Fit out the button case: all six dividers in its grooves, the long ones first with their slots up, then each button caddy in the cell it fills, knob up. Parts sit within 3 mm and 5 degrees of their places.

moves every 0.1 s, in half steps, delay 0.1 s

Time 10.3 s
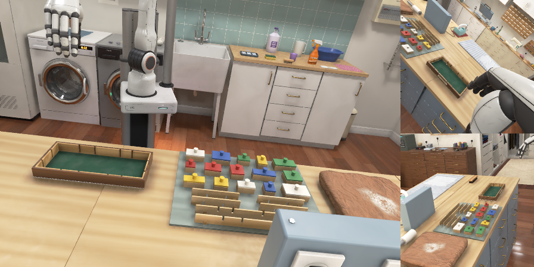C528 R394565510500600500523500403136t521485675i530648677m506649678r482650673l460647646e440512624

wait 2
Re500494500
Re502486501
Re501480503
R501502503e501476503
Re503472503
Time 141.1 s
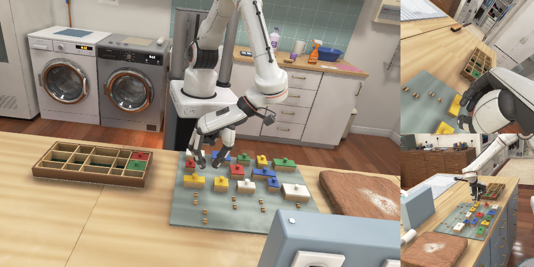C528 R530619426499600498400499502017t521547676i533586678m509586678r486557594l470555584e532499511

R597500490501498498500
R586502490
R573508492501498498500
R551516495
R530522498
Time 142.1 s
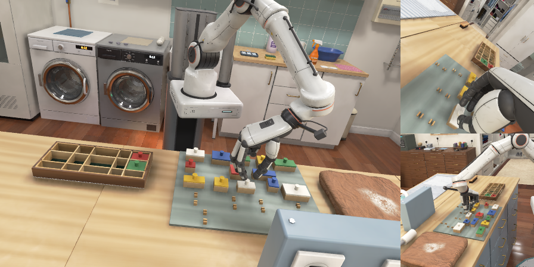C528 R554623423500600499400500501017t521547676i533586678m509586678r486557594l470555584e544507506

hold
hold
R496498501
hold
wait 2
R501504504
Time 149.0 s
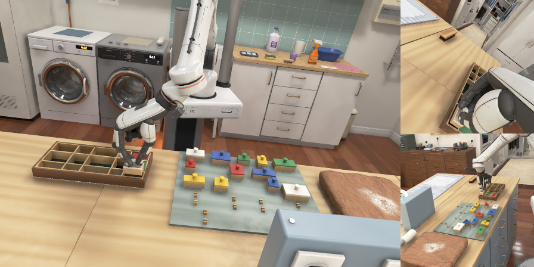C528 R465620421501600497400501500004t521554676i534579678m509580677r485561579l469559572e507496512

R501506504
R501508503
R499508502
R499508502
R501508503
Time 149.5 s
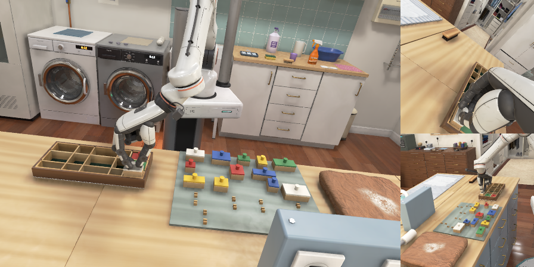C528 R465623421501600496400501498004t521554676i534579678m509580677r485561579l469559572e507496512

R501508503
R499508502
R499508502
R501508503
R501508503
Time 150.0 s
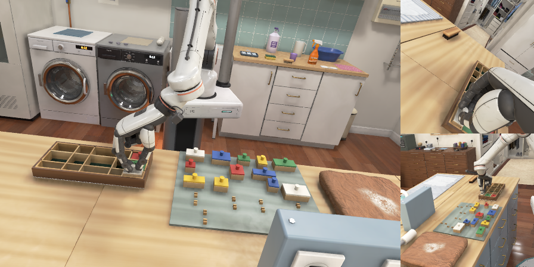C528 R465626421501600496400501498004t521554676i534579678m509580677r485561579l469559572e507497510

R499508502
R499508502
R499508502
R501508503
R501508503
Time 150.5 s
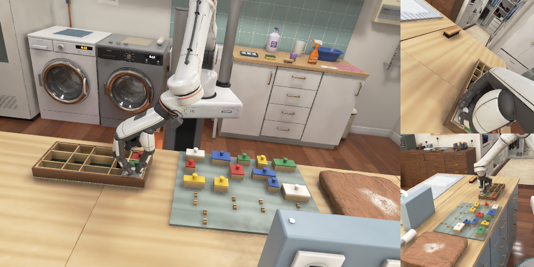C528 R465628421501600495400501498004t521554676i534579678m509580677r485561579l469559572e507498509

R499498502
R501498503
hold
hold
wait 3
R499494502
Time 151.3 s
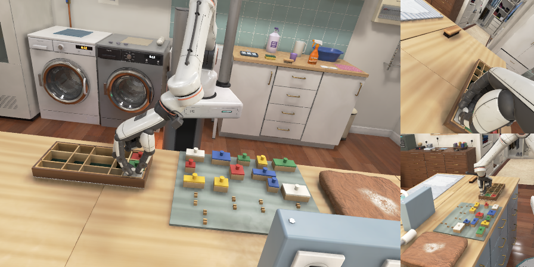C528 R465628421501600496400501498004t521554676i534579678m509580677r485561579l469559572e507498509

R499488502
R499484502
R501486503
R501486503
R499486502
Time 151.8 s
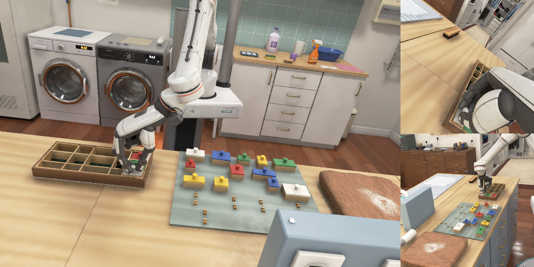C528 R465625422501600496400501498004t521554676i534579678m509580677r485561579l469559572e507497511

R499488502
R499488502i498491496
R501486503
R501486503
R499488502
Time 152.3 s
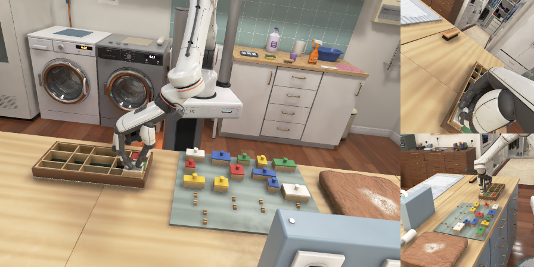C528 R465622422501600496400501498004t521554676i534578677m509580677r485561579l469559572e507496512

R499490502
hold
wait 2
R499500504
R500502506
R499504510
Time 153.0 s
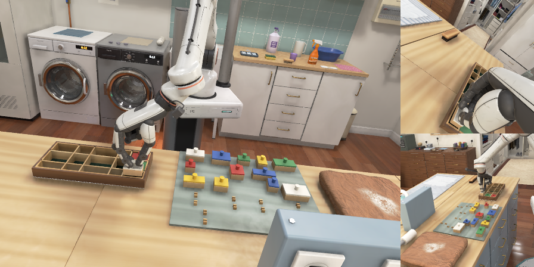C528 R465621422501600496400501498004t521554676i534578677m509580677r485561579l469559572e507495513

R498506512
R499508508
R499498502500500500500
R501498504
hold
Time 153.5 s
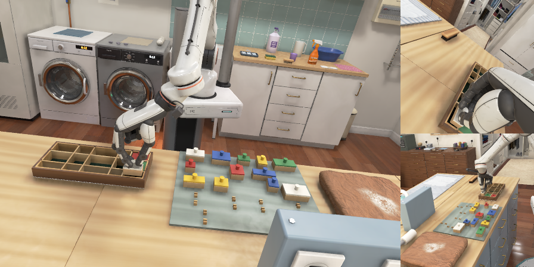C528 R465622423501600495400501498004t521554676i534578677m509580677r485561579l469559572e507495513

hold
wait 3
R501496503
R501494504
hold
R499496502
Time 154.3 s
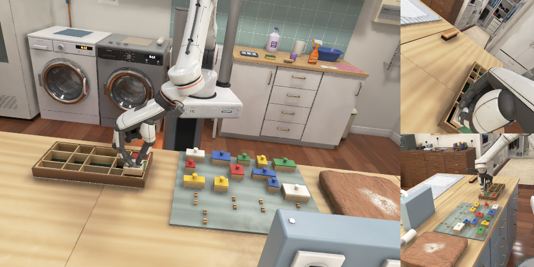C528 R465621423501600495400501498004t521554676i534578677m509580677r485561579l469559572e507495514

hold
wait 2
R500500500
R499504497
R499506496
R499506496
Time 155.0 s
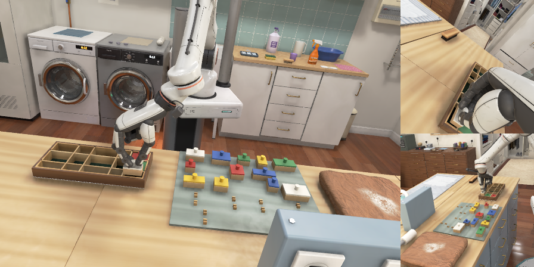C528 R465622422501600496400501498004t521554676i534578677m508580677r485561579l469559572e507495513

R501498503
hold
R499498502
hold
hold
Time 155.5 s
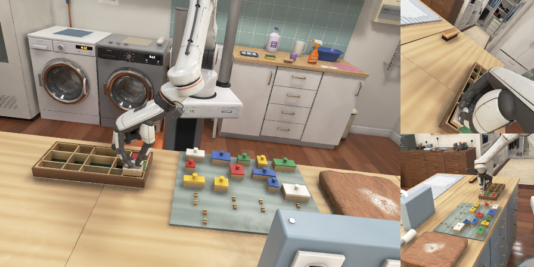C528 R465622422501600496400501498004t521554676i534578677m509580677r485561579l469559572e507495513

hold
R500498500
R500496500
R500494500
hold
hold
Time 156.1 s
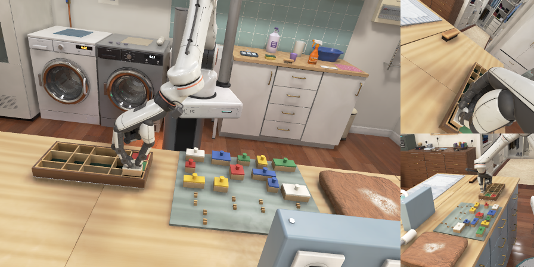C528 R465621422501600495400501498004t521554676i534578677m509580677r485561579l469559572e507495513

hold
R501500503
R502506501
R502510501
R499508502
R499508502
R499508502
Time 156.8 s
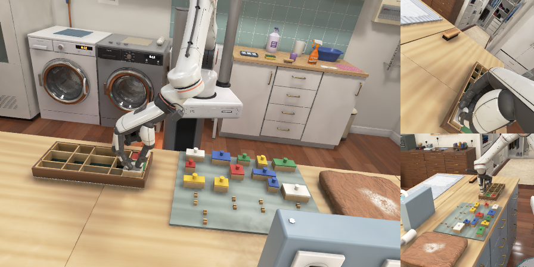C528 R465624422501600496400501498004t521554676i534578677m509580677r485561579l469559572e507496512

R501508503
R501508503
R501510503
R499508502
R499508502
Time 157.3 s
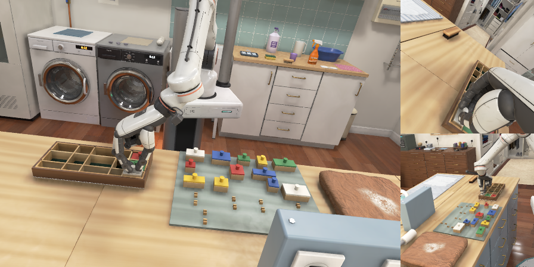C528 R465627422501600496400501498004t521554676i534578677m509580677r485561579l469559572e507497510

R499508502
R499508502
R501508503
R501508503
R499498502
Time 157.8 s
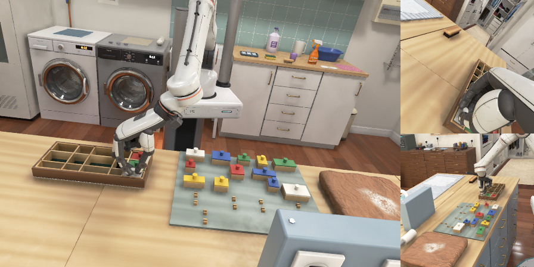C528 R465628422501600495400501498004t521554676i534578677m509580677r485561579l469559572e507498509

hold
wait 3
R501498503
hold
R501502503
R501506503
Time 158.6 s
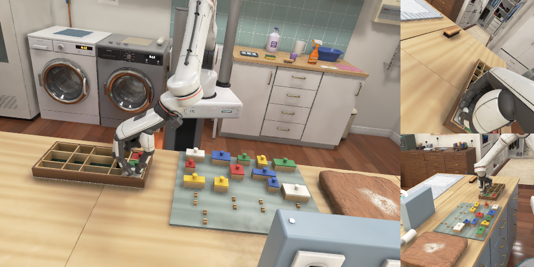C528 R465628422501600495400501498004t521554676i534578677m509580677r485561579l469559572e507498509

R501510503t501516495i498493498
R499498502
hold
R499500502
hold
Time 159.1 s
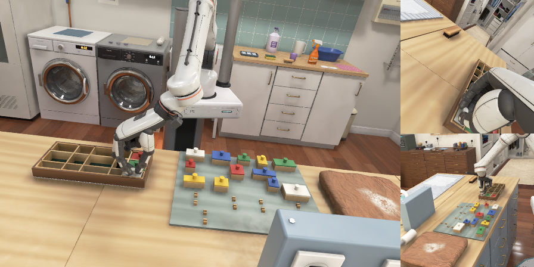C528 R465628422501600495400501498004t521554676i533579678m509580677r485561579l469559572e507498509

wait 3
R501496503
R501490503
R501486503
R499486502
R499486502
R499486502
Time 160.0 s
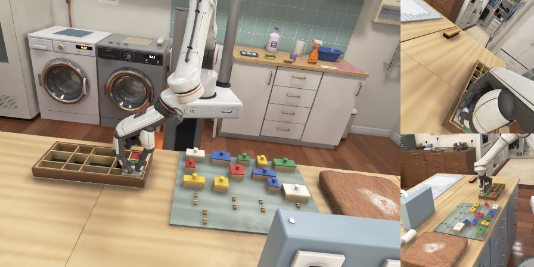C528 R465626422501600496400501498004t521554676i533579678m509580677r485561579l469559572e507497511

R499486502
R501488503
R501488503
R499486502
R499486502
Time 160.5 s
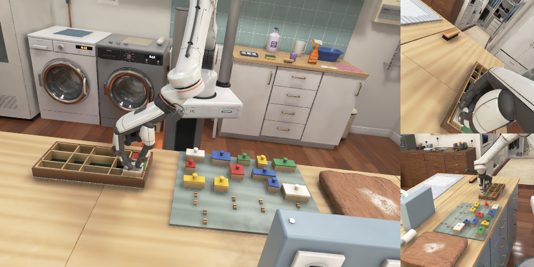C528 R465622422501600495400501498004t521554676i533579678m509580677r485561579l469559572e507496512

R499488502
R499492502
hold
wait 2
R501502503
R501508503
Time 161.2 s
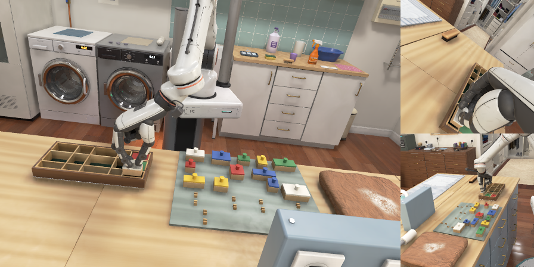C528 R465621422501600495400501498004t521554676i533579678m509580677r485561579l469559572e507495513

R501510503
R499508502
R499508502
R501508503
R501508503
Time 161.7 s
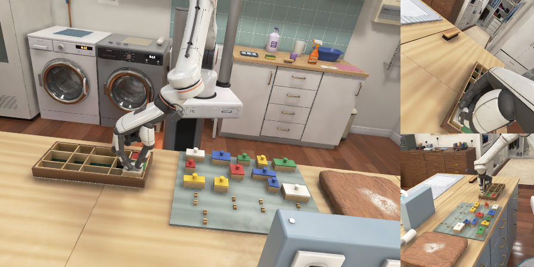C528 R465624422501600495400501498004t521554676i533579678m509580677r485561579l469559572e507496511

R499510502
R499510502
R501508503
R501506503
R499508502
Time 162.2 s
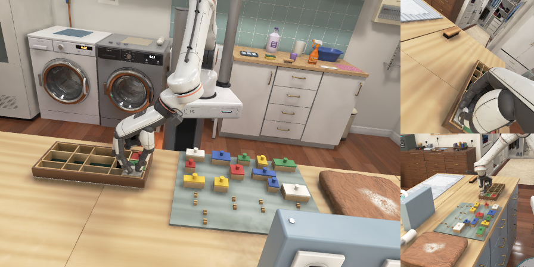C528 R465627422501600495400501498004t521554676i533579678m509580677r485561579l469559572e507497510

R499508502
R499508502
R499498502
hold
hold
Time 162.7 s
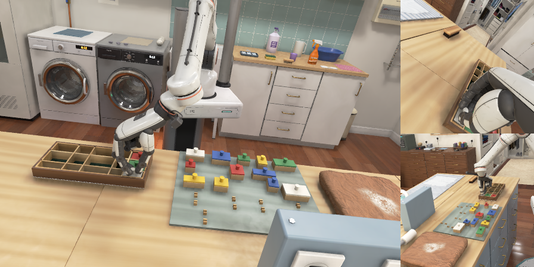C528 R465628422501600495400501498004t521554676i533579678m509580677r485561579l469559572e507498509

hold
R501498503
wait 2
R499502504
R499506504
R501508504
R499498502
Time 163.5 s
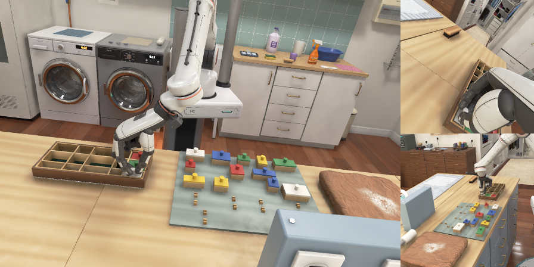C528 R465628422501600495400501498004t521554676i533578678m509580677r485561579l469559572e507498509

hold
hold
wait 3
R501500503t501514495m500495498
Rt500506498i499497499m500498499
Rt500499500i500501500m500501500
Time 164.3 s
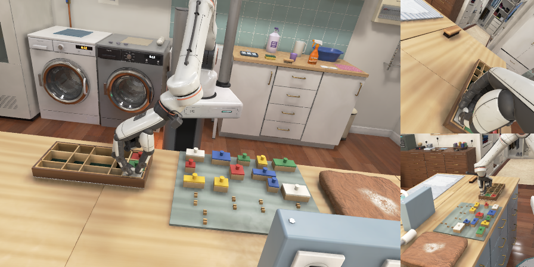C528 R465628422501600495400501498005t521553676i533579678m509581678r485561579l469559572e507498509

Rt500499500m500501500
Rt500499500i500502500m500502500
Rt500498500i500503500m500502500
Rt500497500i500505500m500504500
hold
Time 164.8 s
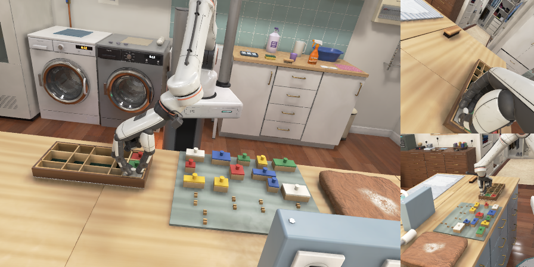C528 R465628422501600495400501498011t521550676i533581677m509584678r485561579l469559572e507498509

Ri500504501m500501500
Ri500503501
R499496502i500503501r501500500l499500500
R503482503
R508462503
R535456504r500500504l500500502
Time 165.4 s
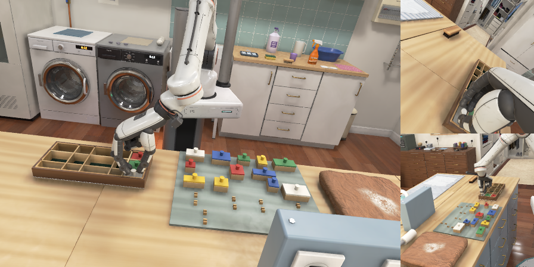C528 R465626422501600495400501498015t521549676i533585678m508585678r486560579l468559572e507496511

R566466504t501499500r499498505l502496505
R591482507m500501500r499497510l502497508
R601494508503502499500r499499506l501499504
R605498508503502499500r500500505l501500502
R606498506r500500503l501500502
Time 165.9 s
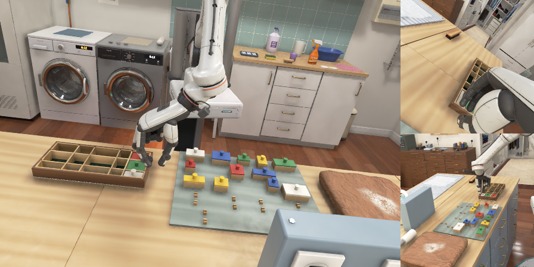C528 R486620423501600496400501499016t521548676i533585678m509586678r485558589l469557579e516494515

R604498505r500500503
R604500507503500499500r500500503l500500502
R605500508l500500503
R605500508r500499502
R605500508
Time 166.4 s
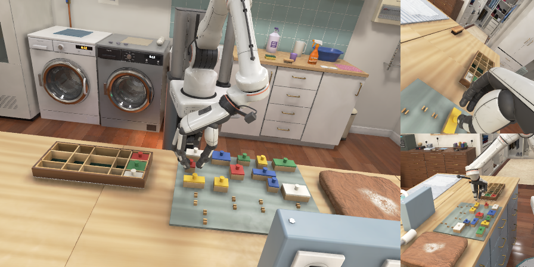C528 R518620425500600497400500499016t522548676i533585678m509586678r486558593l469556583e527496514

R604500505503502499500l501499501
R604500505
R604500507
R603500509
R604500507501500496500
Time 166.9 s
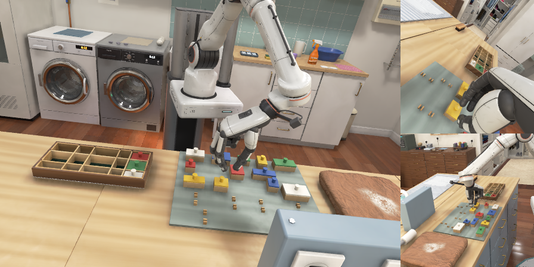C528 R544620427499600498400499501016t522548676i533585678m509586678r486557594l470555584e539501511

R602500505
R600500506503500499500
R589502506
R577506504
R556514503
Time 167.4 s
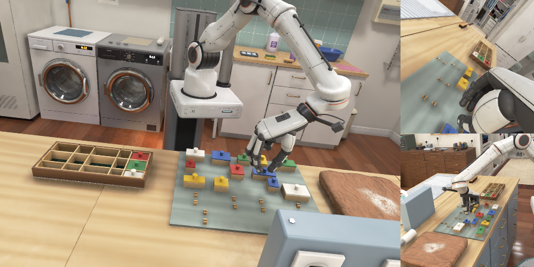C528 R571620429499600499400499501016t522548676i533585678m509586678r486557594l470555584e552510509

R535522504
R515518501
hold
R497498501
hold
